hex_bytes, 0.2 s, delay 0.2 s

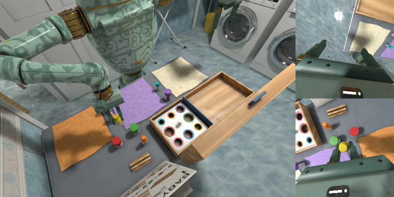R -170 500 260, 19 91 -37, -90 0 -45, 27. L 343 349 696, 0 100 0, -83 0 -56, 110. Base. Camera 1422, -7 81 58, 100 8 0

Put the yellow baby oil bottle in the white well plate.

8EE61385D8258017CAFEF800800800800800800000800800800
